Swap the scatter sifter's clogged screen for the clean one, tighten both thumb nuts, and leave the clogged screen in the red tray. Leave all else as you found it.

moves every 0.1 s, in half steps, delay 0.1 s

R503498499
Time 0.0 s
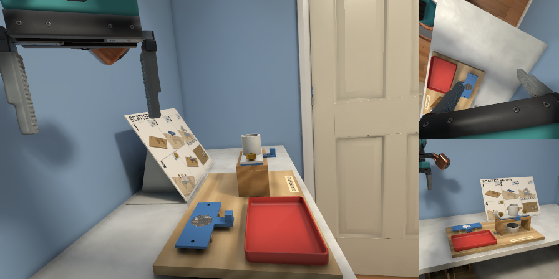C509 R468503312500600500410500457110

R508498507
R515502518
R533506544500498500500
R551510573500496500460
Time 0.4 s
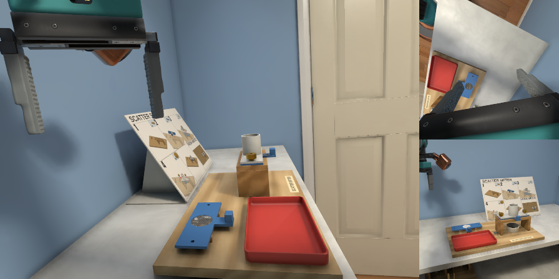C509 R469503314500600500410500457110

R566514598500496500460
R574516609500496500460
R577518611502496501468
R578518614502494501500
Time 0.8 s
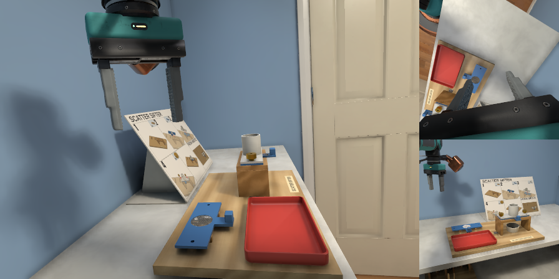C509 R479506330500600499411500455057

R580516615
R581518617503494499500
R581518617
R579518616501494498500
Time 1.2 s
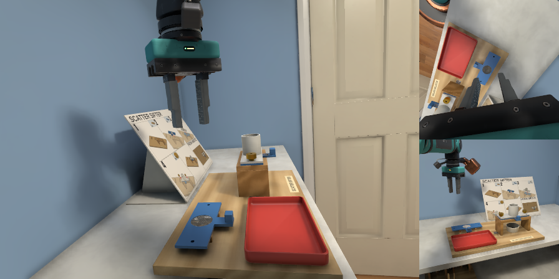C509 R491510349500600499412499452038

R578518618
R580518619503494499500
R580518619503494499500
R581518617503494499500
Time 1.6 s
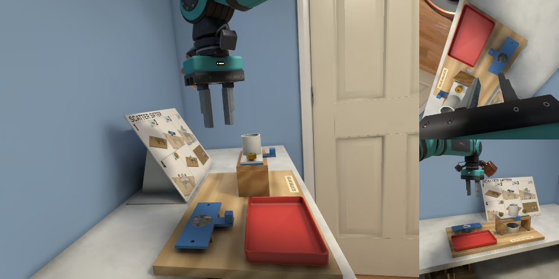C509 R504513369500600499414499449038

R577520615
R576520613502496501500
R567526600502494501500
R555534582
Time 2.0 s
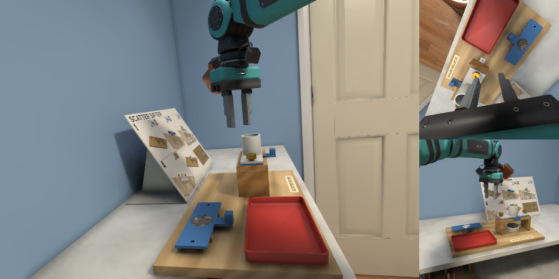C509 R516517388499600499415499447038

R538536554501496498500
R521534528501496498500
R510524510
hold
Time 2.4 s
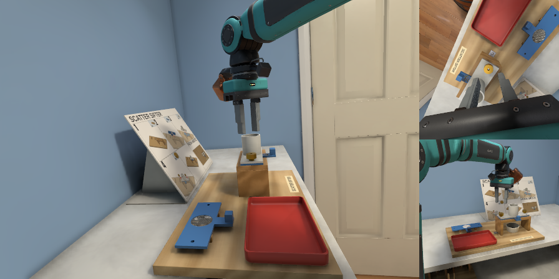C509 R522523397499600499417499445038

hold
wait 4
R501496498
R502494497
hold
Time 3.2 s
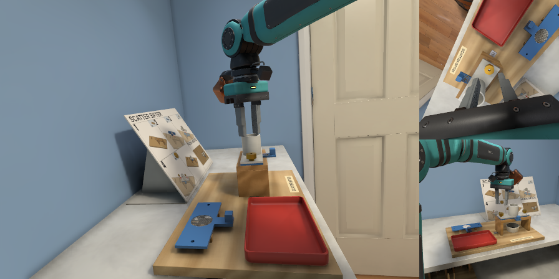C509 R522524398500600500417500444038

hold
R501498498
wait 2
R501506498
R501518498
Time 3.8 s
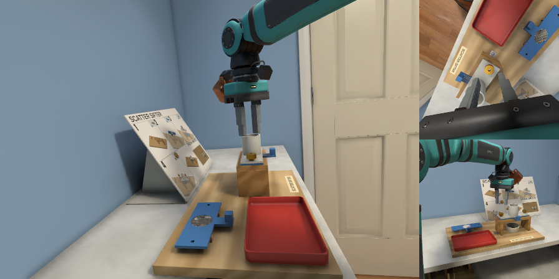C509 R522524397500600500417500444038

R500538500
R498558499
R499566497
R499564497
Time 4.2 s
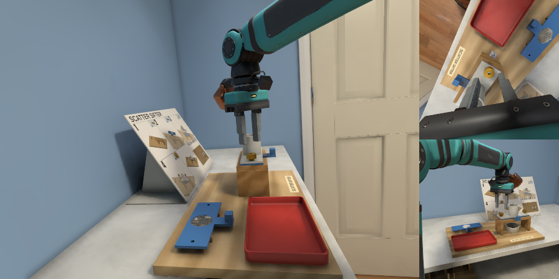C509 R522531398500600500417500444038

R501548498
R501534498
R501518498
R501508498
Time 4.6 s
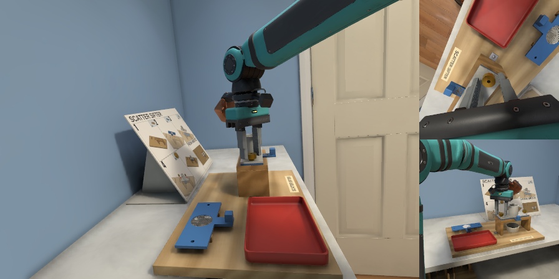C509 R522539397500600500417500444038

hold
R501498498500500500477
hold
hold
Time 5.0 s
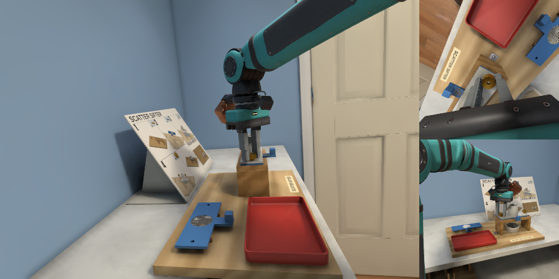C509 R522540398500600500417500444026

R501498498
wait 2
R501498498500456500500
R501498498500410500500
R501498498500374500500
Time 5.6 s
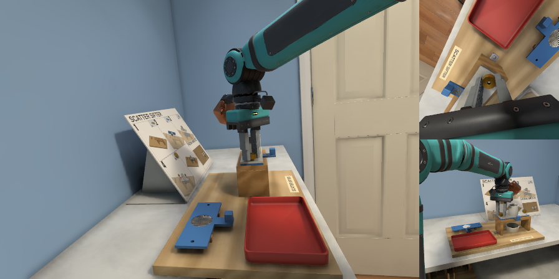C509 R522540397500600500424500435025

R501498498500364500500
R501498498500360500500
R501498498500360500500
R501498498500360500500
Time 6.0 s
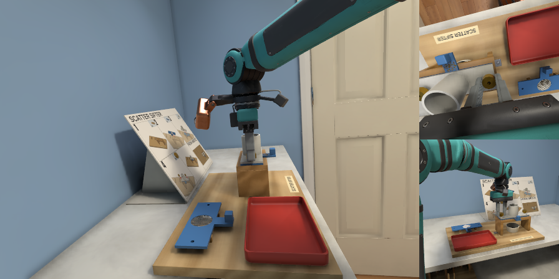C509 R522540397500600500492500400025

R501498498500360500500
R501498498500360500500
R501498498500360500500
R500498500500360500500
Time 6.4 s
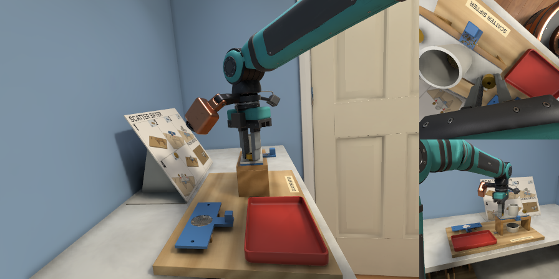C509 R522540397500600500567500426025

R500498500499360502500
R500498500499360502500
R500498500500368500500
R500498500500406500500
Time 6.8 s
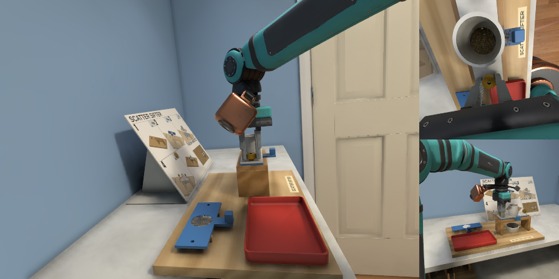C509 R522540397500600500600500498025

R500498500500450500500
hold
R500498500500496500500
hold
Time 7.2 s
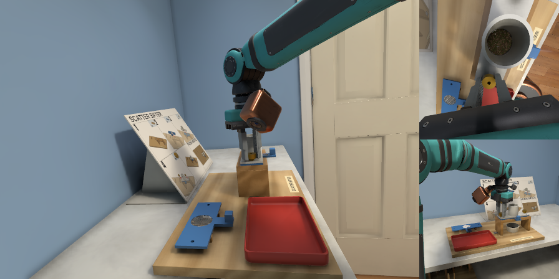C509 R522540397500600500596500530025

hold
R501498498
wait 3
R501498498500500500511
hold
hold
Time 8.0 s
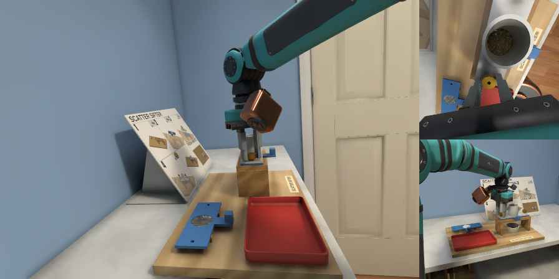C509 R522540397500600500595500530036

hold
R501498498500518500500
R500498500500558500500
R500498500500598500500
R500496500500626500500
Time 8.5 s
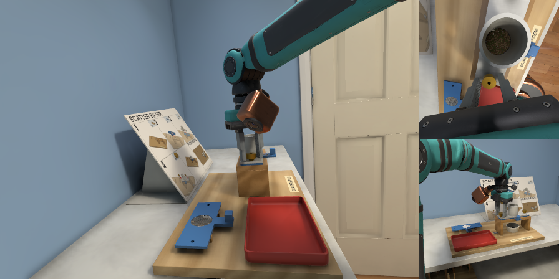C509 R522540397500600500598500520036

R501496498500636500500
R501496498502640501500
R501498498502640501500
R501498498502642501500
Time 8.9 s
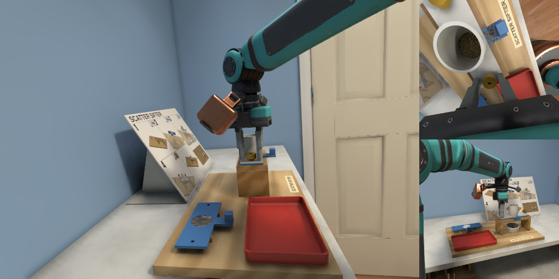C509 R522540397500600500585499448036

R501498498500642500500
R501498498500642500500
R501498498502640501500
R503498499502640501500
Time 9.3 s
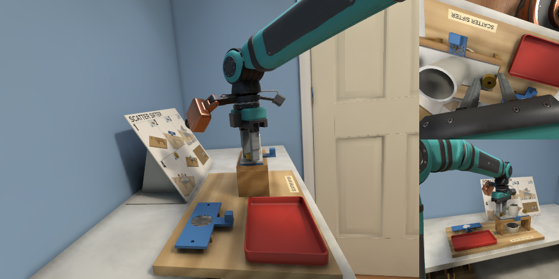C509 R522540397500600499519499402036

R503496499502640501500
R501498498500640500500
R501498498501640498500
R501498498501642498500
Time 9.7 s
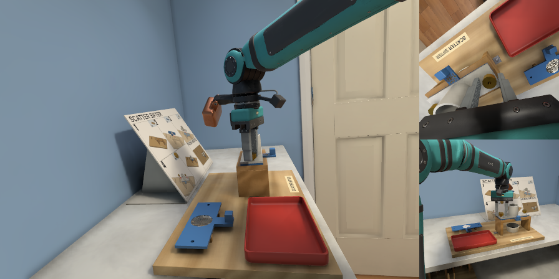C509 R522540398500600500441499419036

R501498498501642498500
R501496498500642500500
R501498498500640500500
R501498498501640498500
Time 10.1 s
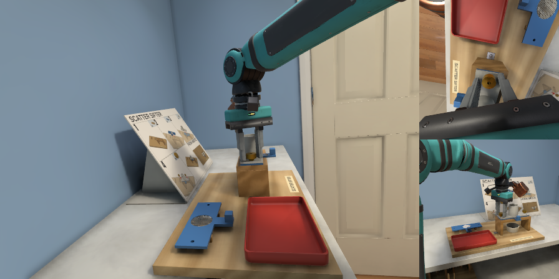C509 R522540398500600500401500488036

R501498498501640498500
R501498498501642498500
R501498498500642500500
R501498498500642500500
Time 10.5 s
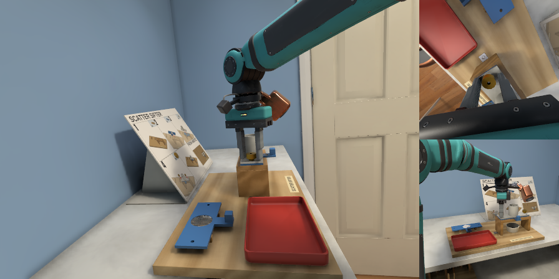C509 R522540398500600500424500565036

R501498498500640500500
R501496498498640499500
R501496498498640499500
R501498498500640500500
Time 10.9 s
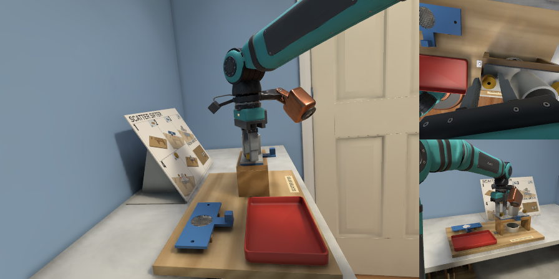C509 R522540397500600501495499600036

R501498498500628500500
R501498498499586502500
R501498498499544502500
hold
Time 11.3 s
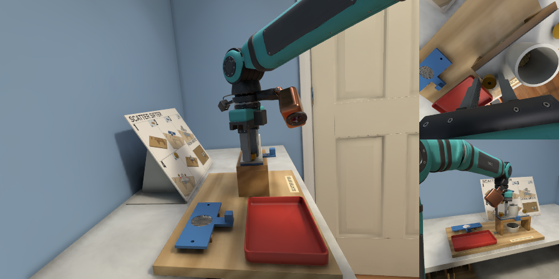C509 R522540397500600500564500577036

R501498498500502500479
hold
hold
hold
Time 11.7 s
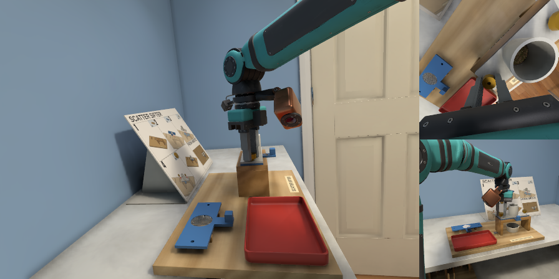C509 R522540397500600500568500573025

R501498498500486500500
R501498498500446500500
R501496498500402500500
R501496498500372500500
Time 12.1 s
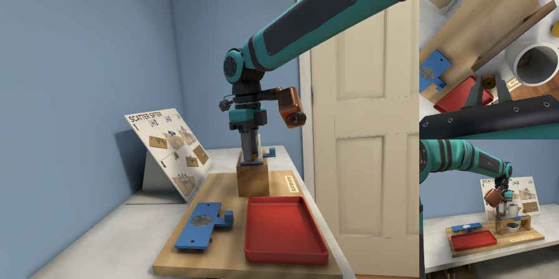C509 R522540397500600500555500583025

R501496498500362500500
R501496498500360500500
R501496498500360500500
R501496498500360500500
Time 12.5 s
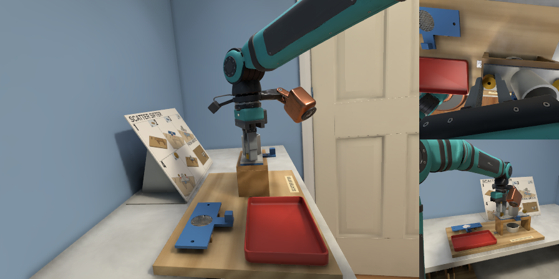C509 R522540397500600500479500598025

R501496498500360500500
R501496498500358500500
R501496498500358500500
R501496498500358500500
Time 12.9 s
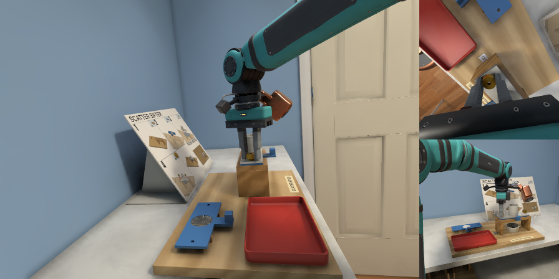C509 R522540397500600500414500551025

R501496498500360500500
R501496498500360500500
R501496498500360500500
R501496498500358500500
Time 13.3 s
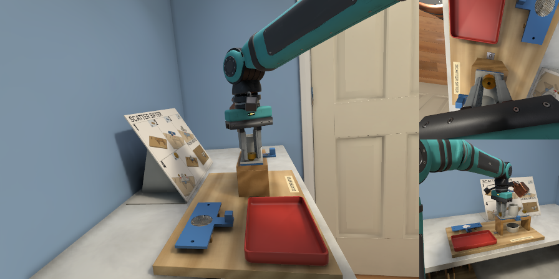C509 R522540397500600500404500472025

R501496498500358500500
R501496498500358500500
R501496498500358500500
R501496498500360500500
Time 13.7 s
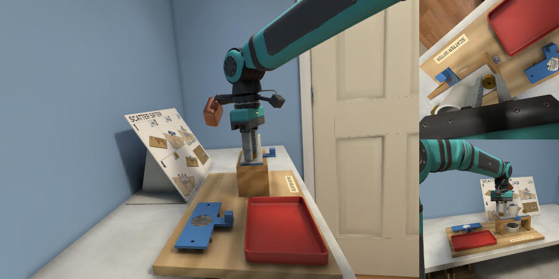C509 R522539397500600500455500411025

R501496498500360500500
R501496498500360500500
R501496498500358500500
R501496498500358500500
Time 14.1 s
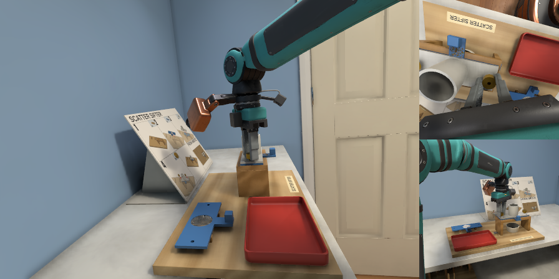C509 R522539397500600500535500406025

R501496498500358500500
R501496498500360500500
R501496498500360500500
R501496498500358500500
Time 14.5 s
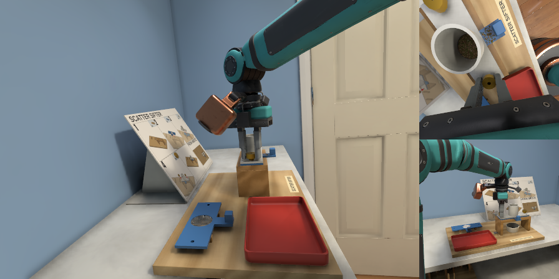C509 R522539397500600500592500462025

R501498498500372500500
R501498498500414500500
R501498498500456500500
hold
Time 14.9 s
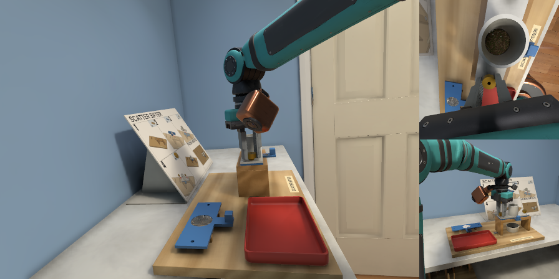C509 R522539397500600500596500527025

hold
hold
R501498498500500500511
hold
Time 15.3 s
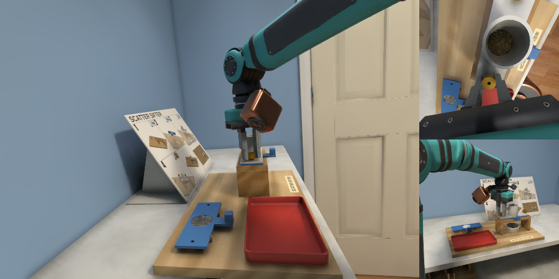C509 R522539397500600500595500530025

hold
hold
R501496498500502500500
R501496498500534500500
R501498498500578500500
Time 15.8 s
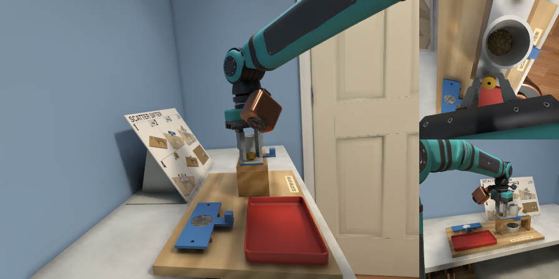C509 R522539397500600500596500529036

R501498498500616500500
R501498498500634500500
R501498498500640500500
R501498498500642500500
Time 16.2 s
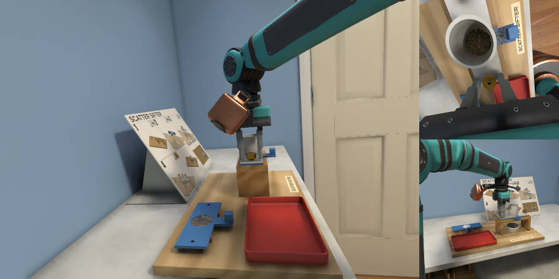C509 R522539397500600500594500466036

R501498498502642501500
R501498498502640501500
R501496498502640501500
R501496498502640501500
